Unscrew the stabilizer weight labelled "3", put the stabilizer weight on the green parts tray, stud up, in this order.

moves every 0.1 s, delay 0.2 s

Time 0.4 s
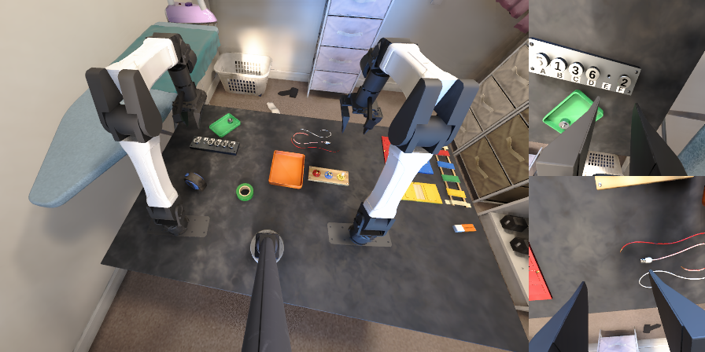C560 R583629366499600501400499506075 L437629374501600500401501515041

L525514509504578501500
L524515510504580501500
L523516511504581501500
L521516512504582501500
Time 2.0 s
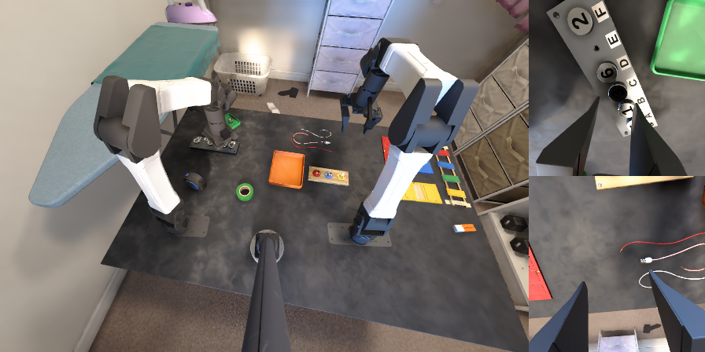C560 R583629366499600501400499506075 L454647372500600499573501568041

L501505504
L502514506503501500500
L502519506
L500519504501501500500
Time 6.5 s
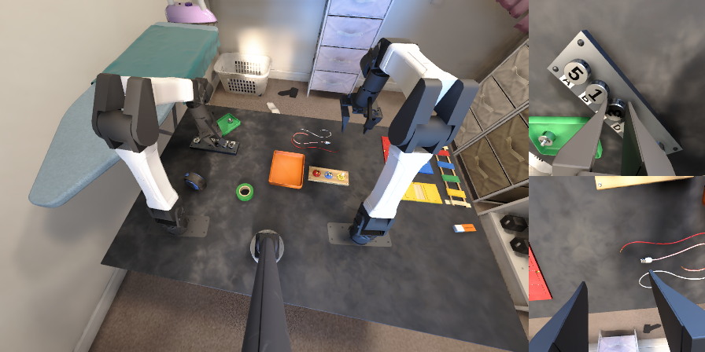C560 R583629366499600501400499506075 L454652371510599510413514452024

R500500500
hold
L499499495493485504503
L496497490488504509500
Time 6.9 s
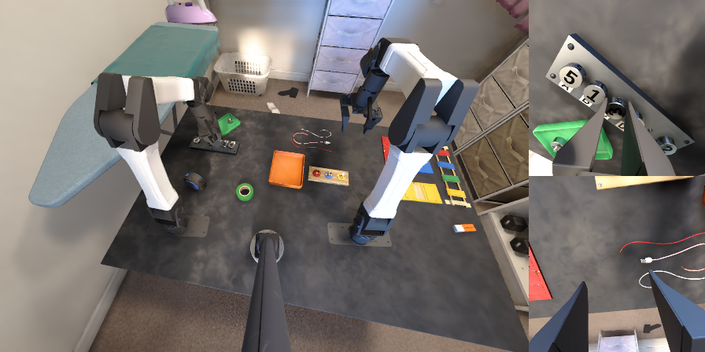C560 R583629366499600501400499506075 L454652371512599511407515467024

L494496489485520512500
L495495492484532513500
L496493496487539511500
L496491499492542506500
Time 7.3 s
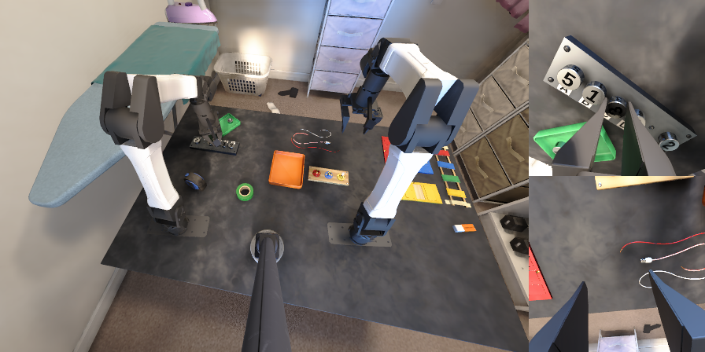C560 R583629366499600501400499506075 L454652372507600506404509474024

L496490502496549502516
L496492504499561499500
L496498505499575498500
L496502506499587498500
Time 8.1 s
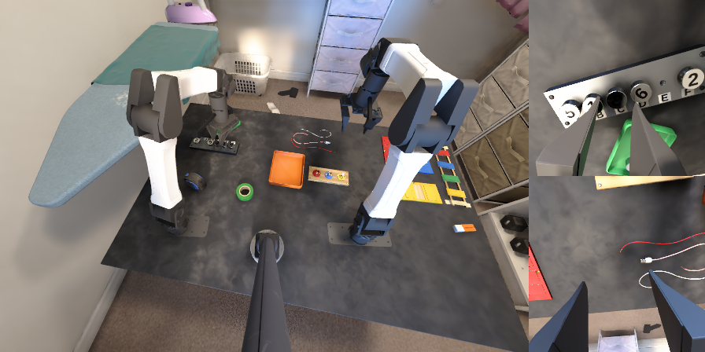C560 R583629366499600501400499506075 L454650373498600496428501569041

L503507505499595498500
L502504502499585497500
L501502500499568497500
L502501501500547497500
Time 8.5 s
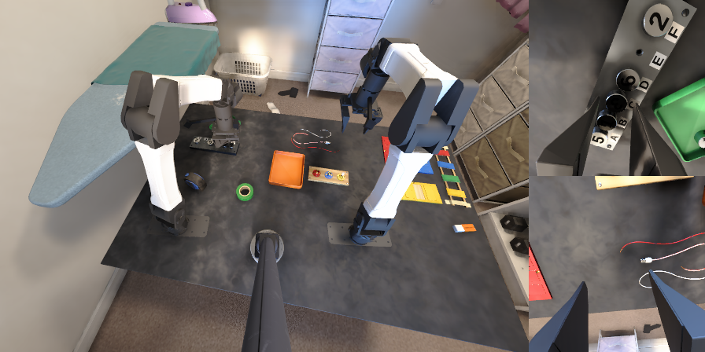C560 R583629366499600501400499506075 L454652372498600496507504600041

hold
hold
hold
L505496507505514494500
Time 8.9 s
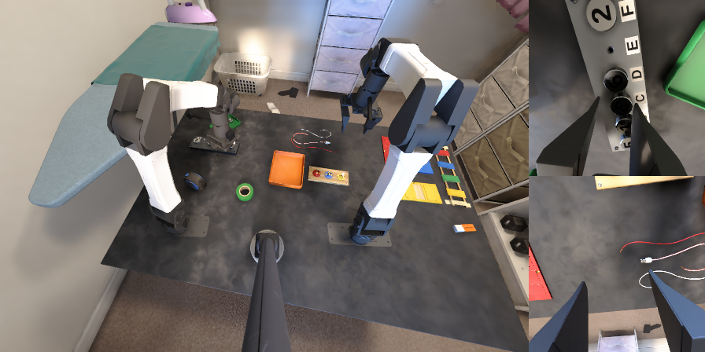C560 R583629366499600501400499506075 L453653371498600495557505582041

L506493509508521491500
L505495507507522491500
L505500505505518494500
hold
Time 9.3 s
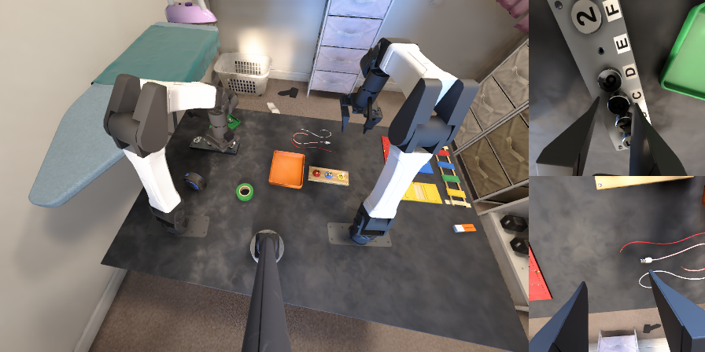C560 R583629366499600501400499506075 L453653372500600497565502576041

hold
hold
hold
L502500502501501499476
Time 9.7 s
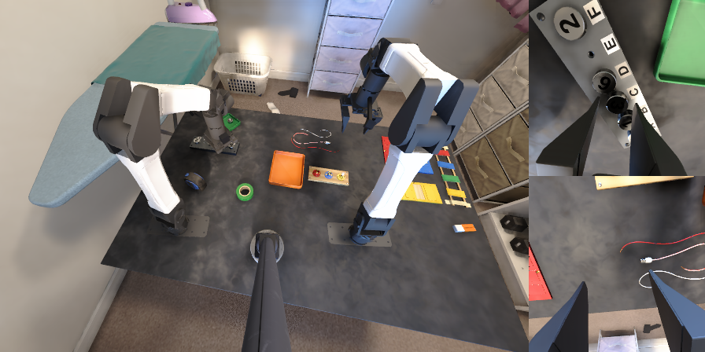C560 R583629366499600501400499506075 L454653372504600500574497567041

hold
hold
hold
L502499502501498498500
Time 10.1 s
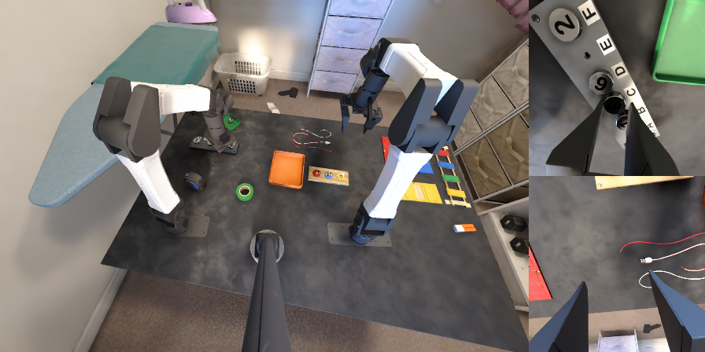C560 R583629366499600501400499506075 L454653372504600500575497566024

L500500499499483498500
L499500497498464498490
L499500495497444499500
L500499493497428499500
L501499492496417499500
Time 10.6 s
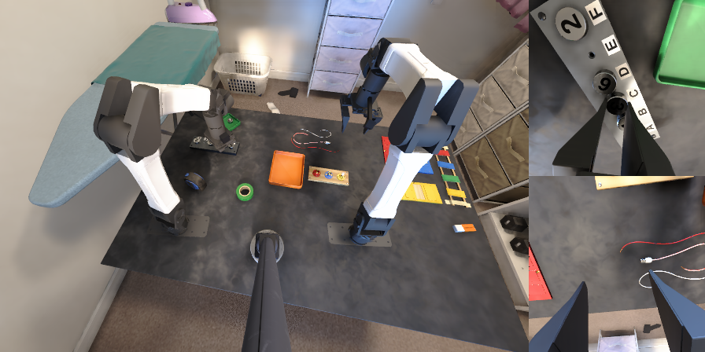C560 R583629366499600501400499506075 L454653372504600500570497571024

L503499493496412499500
L503499497496418499500
L503499501497430499500
L503499502498450499500
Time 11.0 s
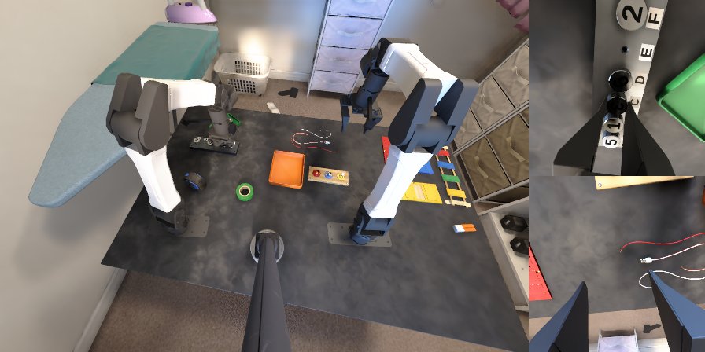C560 R583629366499600501400499506075 L454653372504600500514499599024

hold
hold
L505499499500469499500
L507499497498449499500
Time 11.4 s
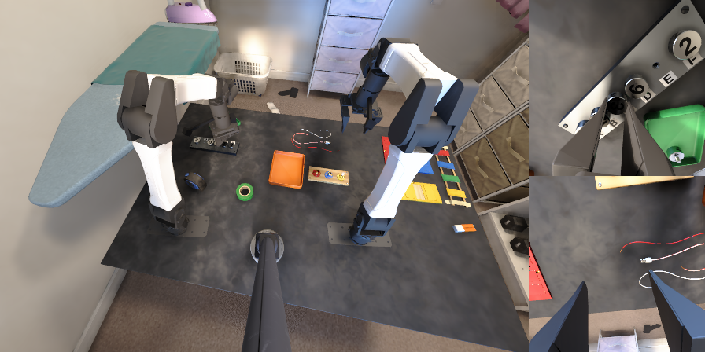C560 R583629366499600501400499506075 L453653373504600500459502591024

L508499498497428498500
L508499499497413498500
L509499501497403498500
L510500503496397499500
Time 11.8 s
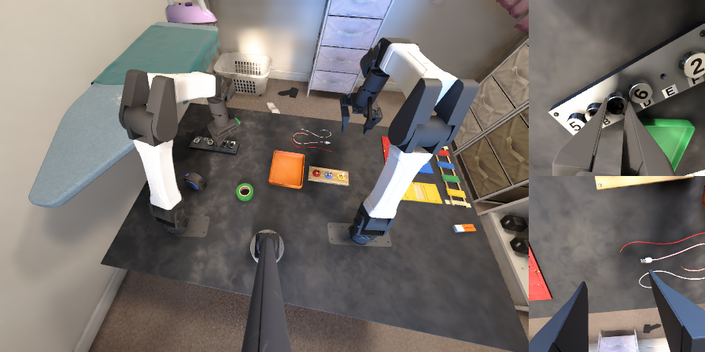C560 R583629366499600501400499506075 L453652373504600500434503575024

L509500505496397498500
L508500507496399498500
L507500508496399497500
L506500509496400497500
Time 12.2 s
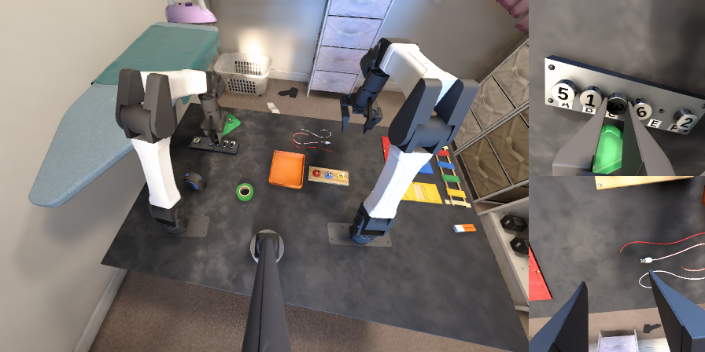C560 R583629366499600501400499506075 L453652373504600501400504498024

L505500508496400497500
L503499507496402497500
L503498504496408498500
L502496501496419498500
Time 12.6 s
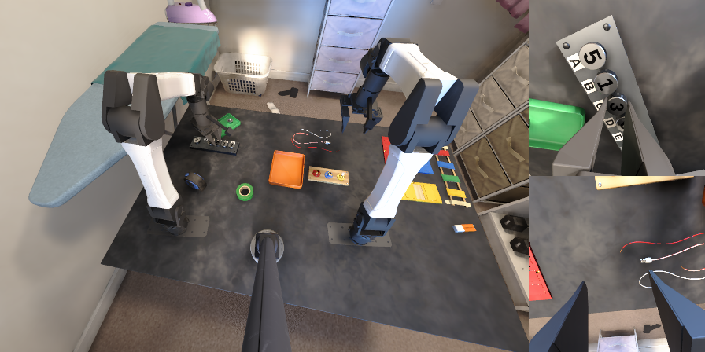C560 R583629366499600501400499506075 L454652373504600501440503420024

L502496501497440498500
L501496501498461498500
hold
hold
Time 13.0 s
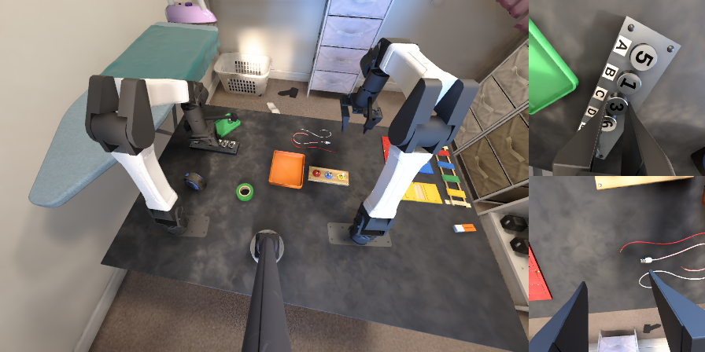C560 R583629366499600501400499506075 L454652373504600501513501401024

L501495495500518499517
L501493491500544499500
L500492490501569499500
L499492491502586499500
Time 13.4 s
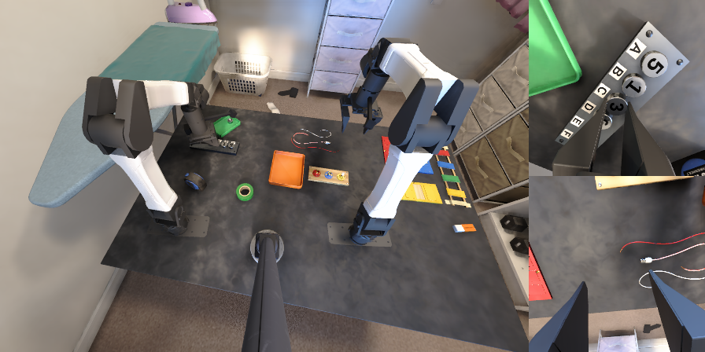C560 R583629366499600501400499506075 L454651373504600501528500404024

L498493492503594498500
L495497492503598499500
L493500492503600500500
L493500495503601500500
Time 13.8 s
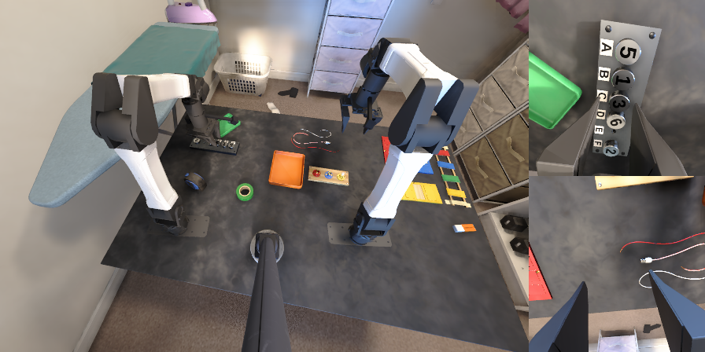C560 R583629366499600501400499506075 L454649374504600502466503406041

L494500497503601501500
L494501500504600501500
L495501501504600501500
L495501504505600501500
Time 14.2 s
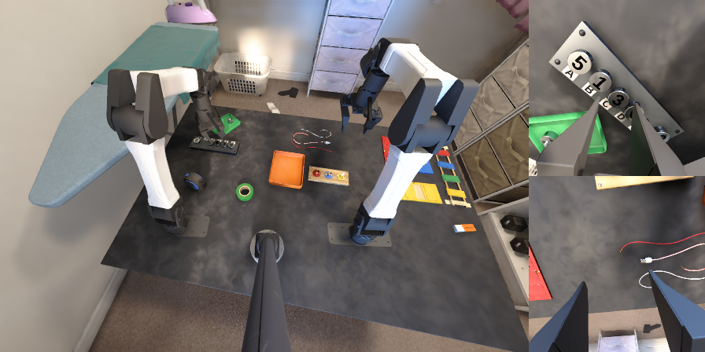C560 R583629366499600501400499506075 L454649373505600502406505468041

L497501507505600501500
L499502509506599502500
L501503510506599501500
L502504511507599501500
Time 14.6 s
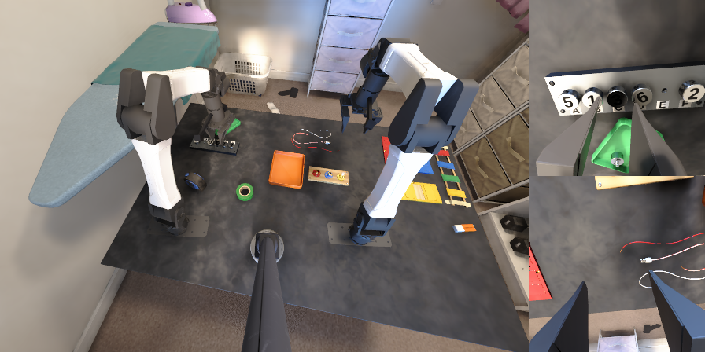C560 R583629366499600501400499506075 L454650373505600501416504554041

L504505511507599501500
L505505510507598500500
L504504506506589500500
L502502502505577500500
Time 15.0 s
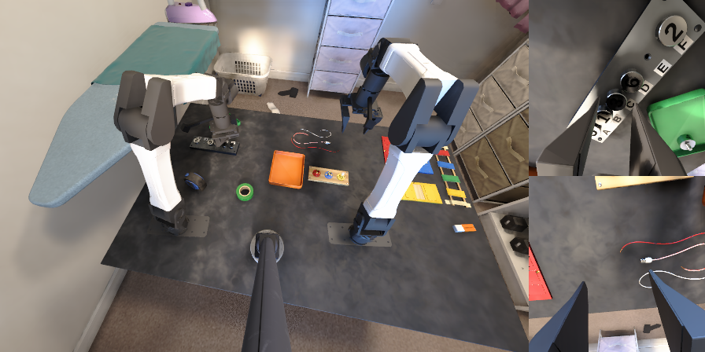C560 R583629366499600501400499506075 L454651373505600500489500599041

L502501502504556500500
L503500503
L504499505502521499500
L503499505502511499500
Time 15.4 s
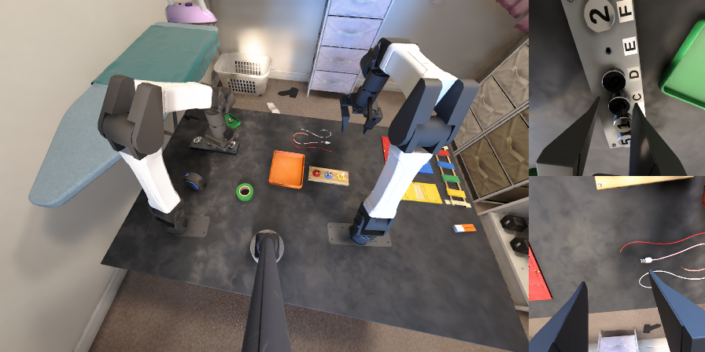C560 R583629366499600501400499506075 L453653372505600500558498581041

hold
L502499503501503499476
hold
hold
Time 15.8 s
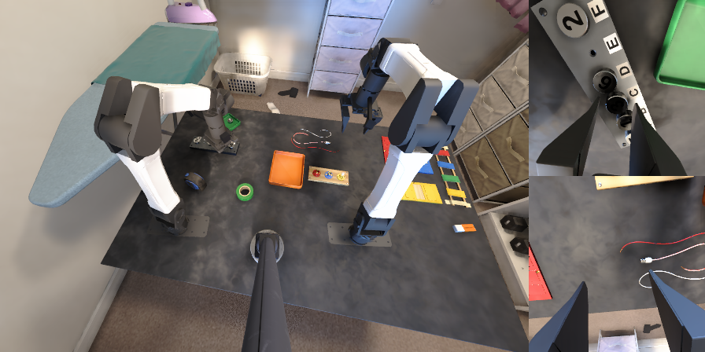C560 R583629366499600501400499506075 L454653372505600500571497570041

hold
L502499502501497499500
L500499498500477499500
L498499495498453500490
L498498494497430500500
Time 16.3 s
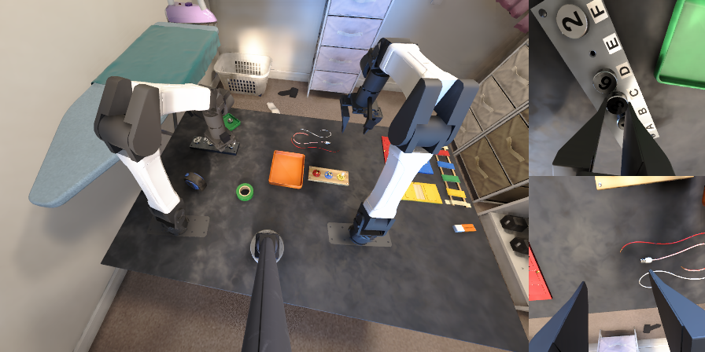C560 R583629366499600501400499506075 L454653372505600500571497570024

L500498493496414500500
L502498493495405500500
L503498493495401500500
L505498494495399500500
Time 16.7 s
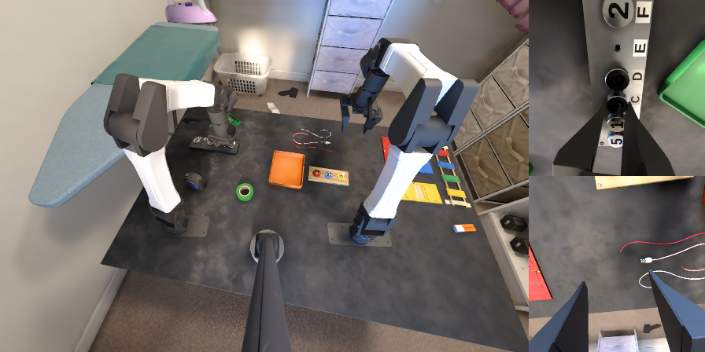C560 R583629366499600501400499506075 L454653372505600500526499597024

L507498495495399499500
L508498497495399499500
L509498499495400499500
L510498501496396499500
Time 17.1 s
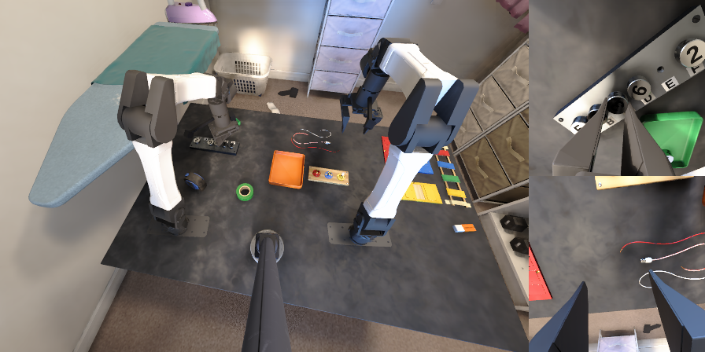C560 R583629366499600501400499506075 L454652373505600500442502582024

L510499504496396499500
L509499506496398498500
L508499508497399498500
L507499509497400497500
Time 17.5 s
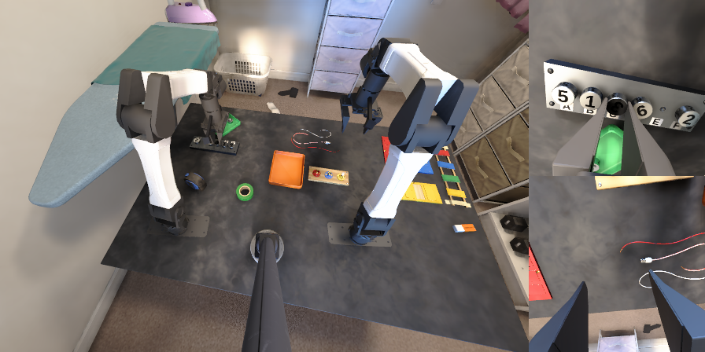C560 R583629366499600501400499506075 L454652372504600500400504504024

L506500510497400497500
L505499510497400497500
L503498509496401497500
L502497505496410497500
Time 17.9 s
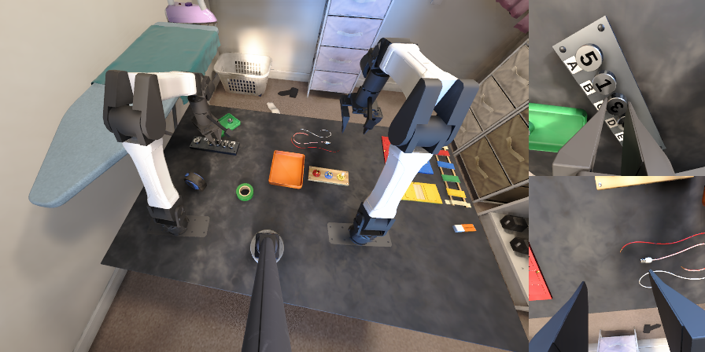C560 R583629366499600501400499506075 L454652373504600501435503424024

L502496502497423497500
L502495501498445498500
L501496501498465498500
hold
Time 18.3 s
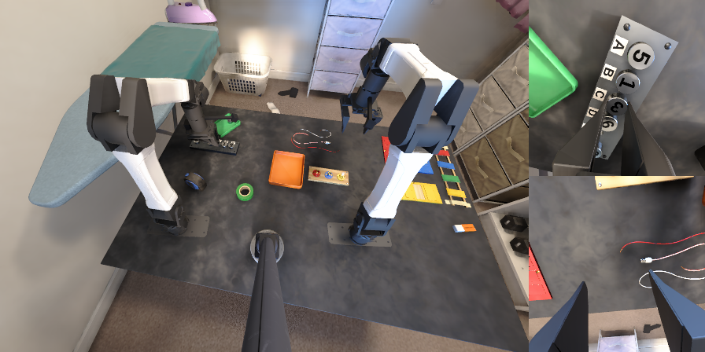C560 R583629366499600501400499506075 L454651373504600501509501400024

hold
L502494495500518499517
L502493491501544499500
L501493491502569499500
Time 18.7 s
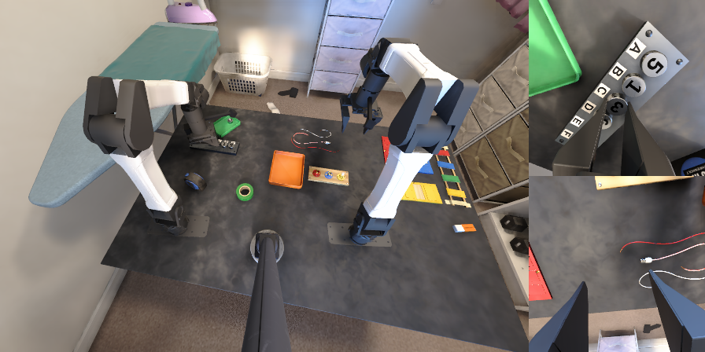C560 R583629366499600501400499506075 L454651373504600500528499404024

L498497491503585500500
L496499492503594500500
L494500493503598500500
L493500494503600500500
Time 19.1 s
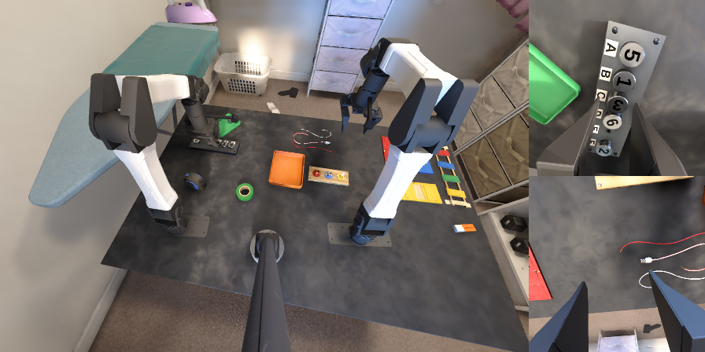C560 R583629366499600501400499506075 L454649373504600501476502403041

L493501495503601500500
L493500497503601501500
L493501499504600501500
L494501502504600501500
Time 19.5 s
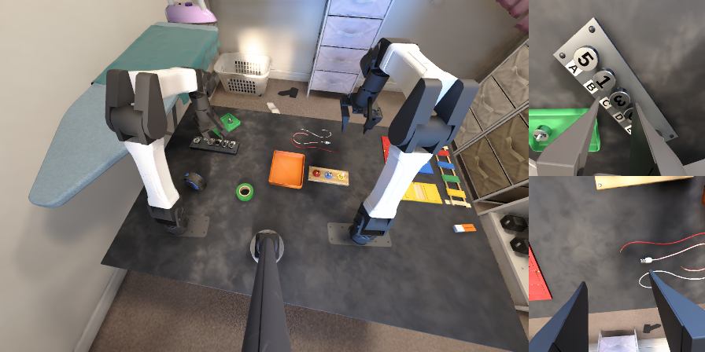C560 R583629366499600501400499506075 L454649373505600502410505457041

L495501505505600501500
L497501508505599501500
L499502509506599501500
L500503510506599501500
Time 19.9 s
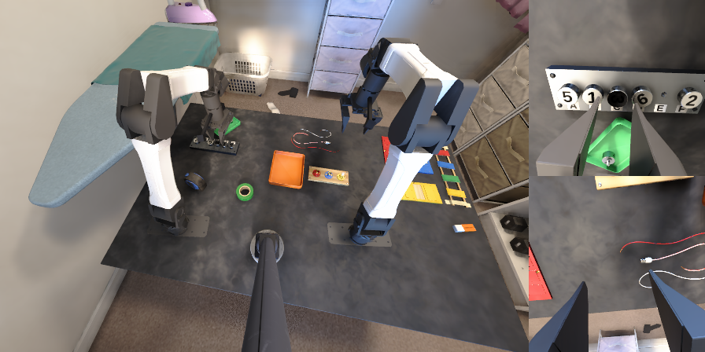C560 R583629366499600501400499506075 L454650373505600502410504544041

L502504511507599501500
L504505511507600501500
L506505509507599500500
L504504505506590500500
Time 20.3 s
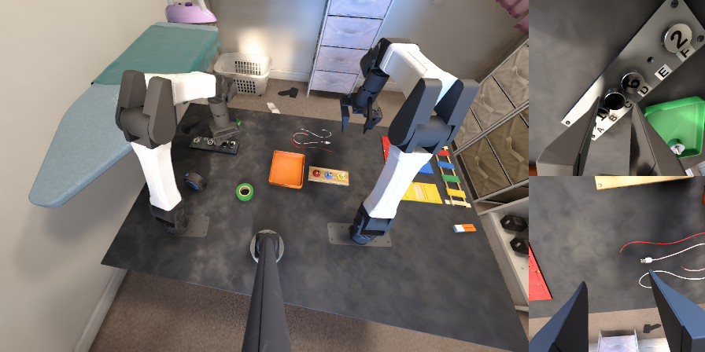C560 R583629366499600501400499506075 L454651373505600501477501597041

L503503502505577500500
L503501502504557500500
L504500503
L504499505
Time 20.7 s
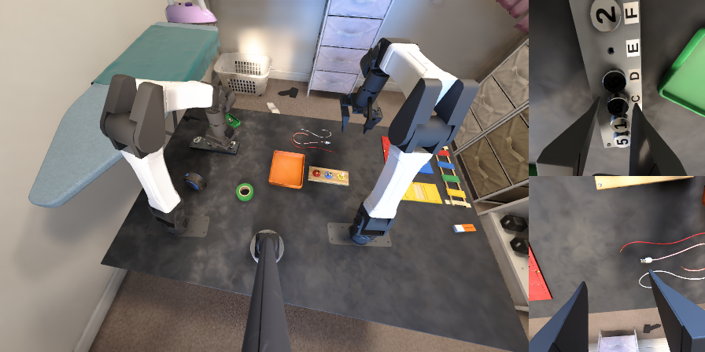C560 R583629366499600501400499506075 L453652372505600500553498585041

hold
L502499504501505499476
L501499503501503499500
hold
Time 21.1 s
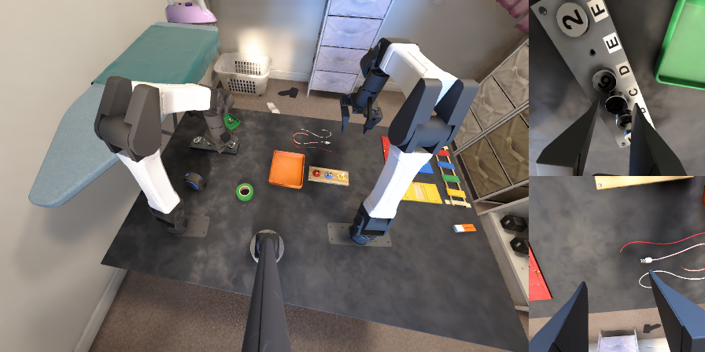C560 R583629366499600501400499506075 L454653372505600500571497571037

hold
L502499503501498499500
L500499500500478499500
L499499496498453500490
L499498495497430500500
L500498494496414500500
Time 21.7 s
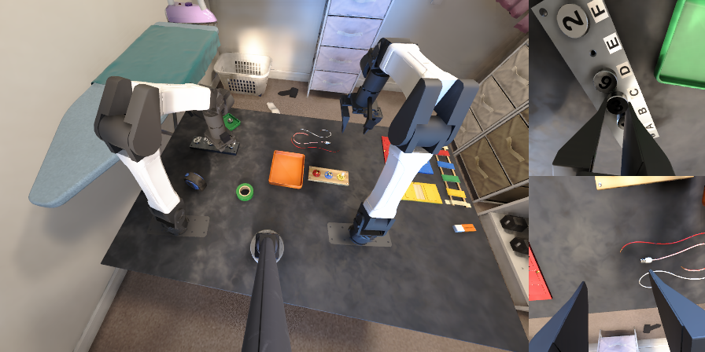C560 R583629366499600501400499506075 L454653372505600500570497571024

L502498493496406500500
L504498494496402500500
L505498494495399500500
L506498496495398500500
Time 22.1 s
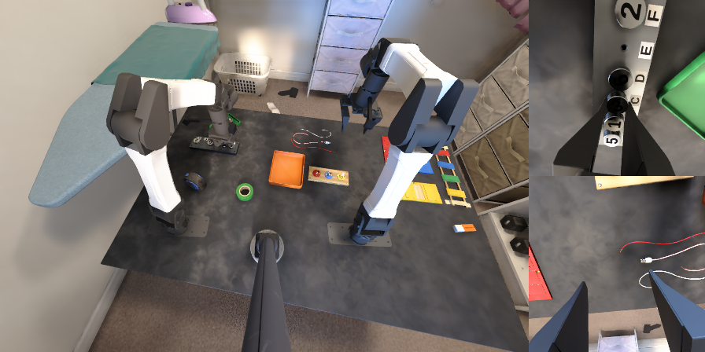C560 R583629366499600501400499506075 L454653372505600500515500599024

L507498497495398499500
L509498499495399499500
L510499501496395499500
L511499504496394499500
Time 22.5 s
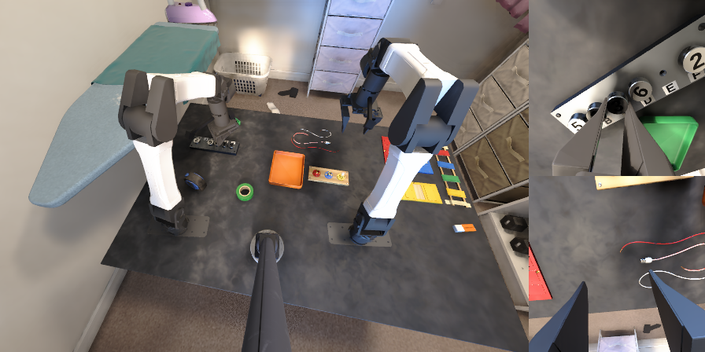C560 R583629366499600501400499506075 L454652373505600500435503576024

L509499507496397498500
L508500509496399498500
L507500510497400497500
L506500511497400497500
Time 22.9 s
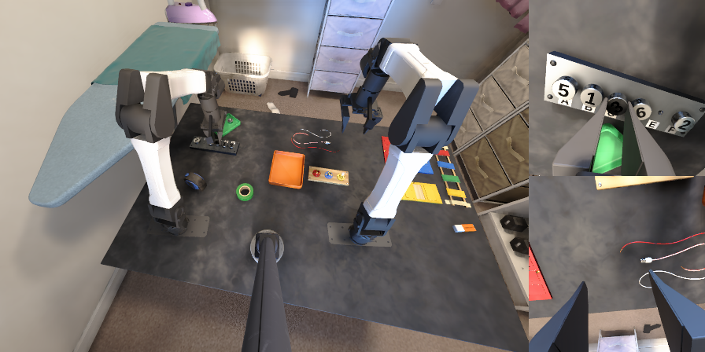C560 R583629366499600501400499506075 L454652373504600501400504493024

L505500510497400497500
L503499510497401497500
L503497506497410497500
L503496502497423498500
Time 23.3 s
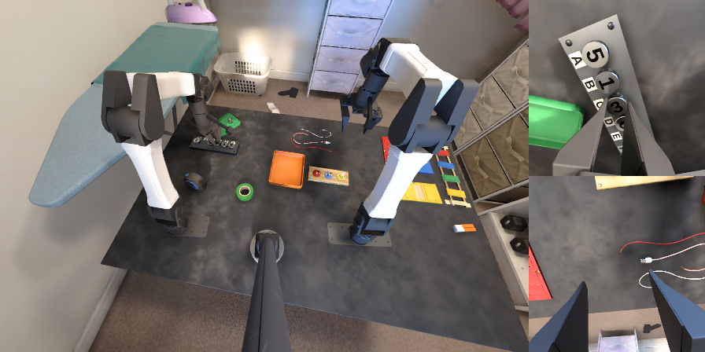C560 R583629366499600501400499506075 L454652373504600501443503418024

L502496501498444498500
hold
hold
L502494497500514498517
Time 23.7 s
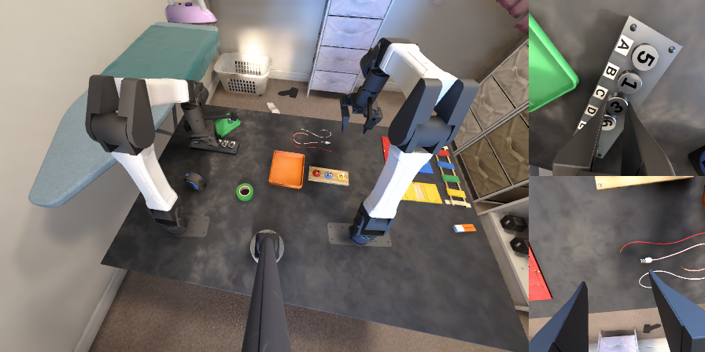C560 R583629366499600501400499506075 L454651373504600501515500401024

L502492493501543499500
L501492492502569499500
L498497491502585500500
L496499491502594500500
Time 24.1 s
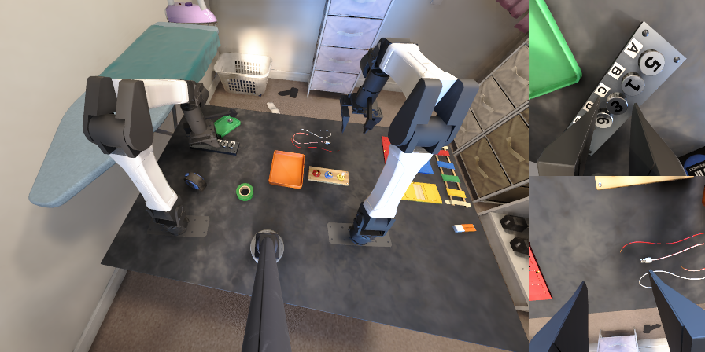C560 R583629366499600501400499506075 L454650373504600501520501402041

L494500492503598500500
L493500494503600500500
L493500495503600500500
L493500498504600501500
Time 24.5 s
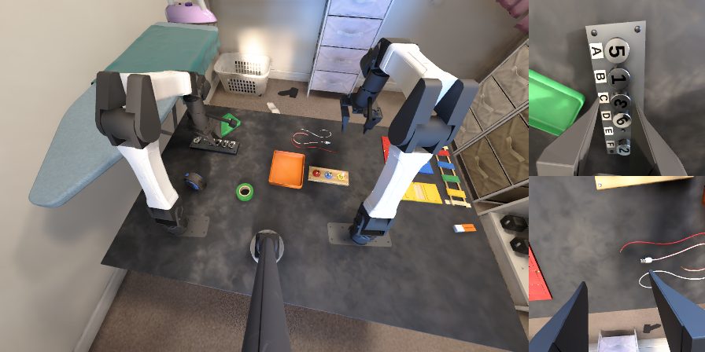C560 R583629366499600501400499506075 L454649374505600502447504415041

L493500500504600501500
L494501502504600501500
L495501505504600501500
L497502507505600502500
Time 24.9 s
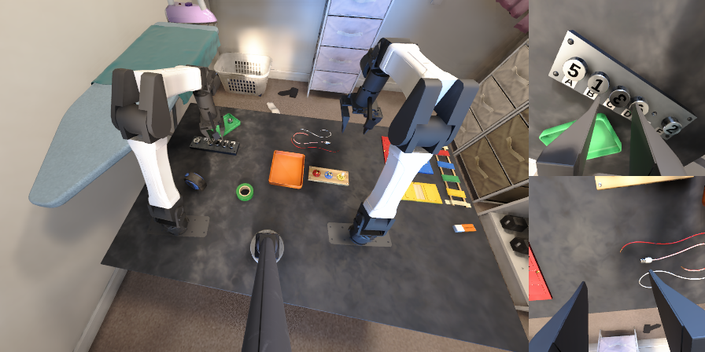C560 R583629366499600501400499506075 L454649374505600502401505489041

L499502508506600502500
L501503509506600501500
L502504511507600501500
L504505512507600501500
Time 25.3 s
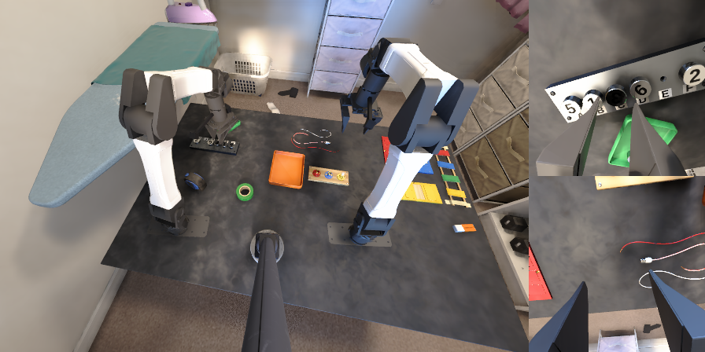C560 R583629366499600501400499506075 L454650374505600501430503571041

L505505510507598500500
L504504506506589500500
L502503502505577500500
L503501501504556500500
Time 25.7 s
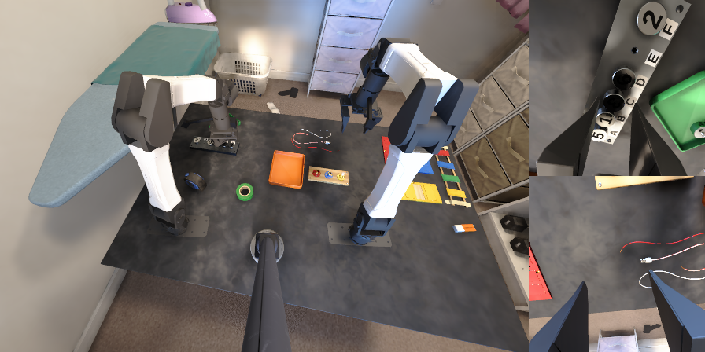C560 R583629366499600501400499506075 L454651373505600500511499599041

L504500503
hold
L503499505502511499500
hold
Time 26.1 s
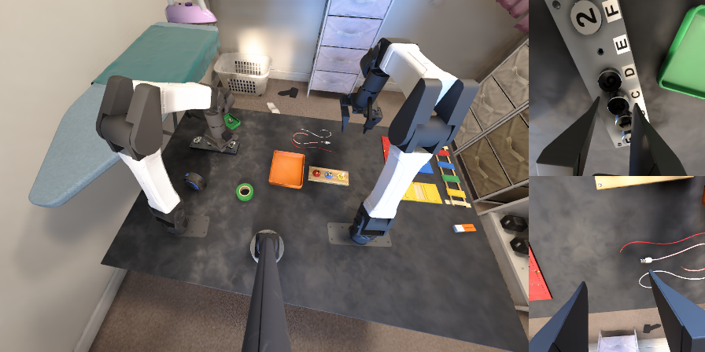C560 R583629366499600501400499506075 L454652372504600500565497576041

hold
L501499502501502499476
hold
hold
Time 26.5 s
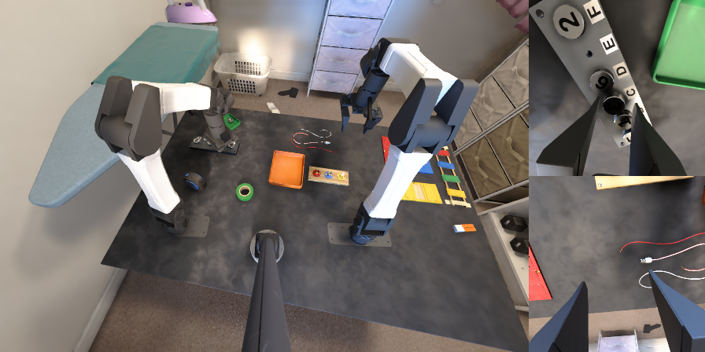C560 R583629366499600501400499506075 L454652373505600500571496570041

hold
L503499503502497499500
L501499500500477499500
L499499496499453499490
L499499495497430499500
